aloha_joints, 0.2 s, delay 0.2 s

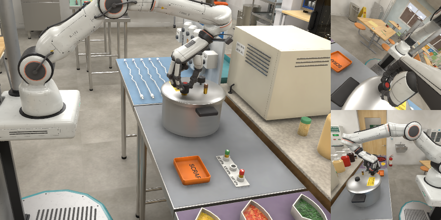R joints -4 44 59 -65 149 113, 620 5 217, 1 0 -100, -98 -18 -1, 25, tips 16 42 176, 34 86 177, 8 90 178, -14 61 79, -32 60 72. Torso joints 521. Base. Camera 333 -1186 735, 15 87 -46, 99 -15 5
[-0.073, 0.776, 1.025, -1.132, 2.596, 1.971, 0.18, 0.016, 0.042, 0.176, 0.034, 0.086, 0.177, 0.008, 0.090, 0.178, -0.014, 0.061, 0.079, -0.032, 0.060, 0.072, 0.521, 0.000, 0.000, 0.000]

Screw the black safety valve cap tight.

[-0.051, 0.782, 1.014, -1.079, 2.612, 2.056, 0.07, 0.030, 0.069, 0.168, 0.031, 0.076, 0.174, 0.008, 0.077, 0.173, -0.015, 0.061, 0.079, -0.031, 0.060, 0.072, 0.521, 0.000, 0.000, 0.000]
